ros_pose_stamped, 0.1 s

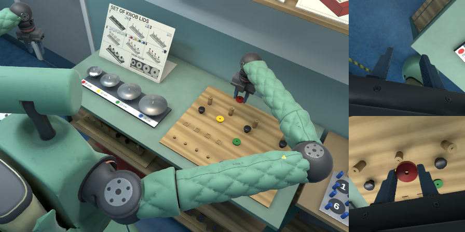R 808 -287 142, 0 0 -100, -1 -100 0, 37. L 450 665 181, 0 0 -100, 48 -88 0, 48. Base. Camera -149 -532 1124, 54 34 -77, 57 -82 4
right_pose: {position: {x: 0.8085, y: -0.2874, z: 0.1417}, orientation: {x: 1.000, y: -0.003, z: 0.000, w: 0.002}}
right_gripper: {position: 0.0366}
left_pose: {position: {x: 0.4499, y: 0.6649, z: 0.1811}, orientation: {x: 0.969, y: 0.247, z: -0.001, w: 0.001}}
left_gripper: {position: 0.0482}
base: {forward: 0.0000, left: 0.0000, turn_left: 0.000}

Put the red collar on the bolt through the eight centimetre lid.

right_pose: {position: {x: 0.7838, y: -0.2382, z: 0.1433}, orientation: {x: 1.000, y: -0.003, z: -0.002, w: 0.000}}
right_gripper: {position: 0.0012}
left_pose: {position: {x: 0.4501, y: 0.6648, z: 0.1812}, orientation: {x: 0.969, y: 0.247, z: 0.000, w: 0.001}}
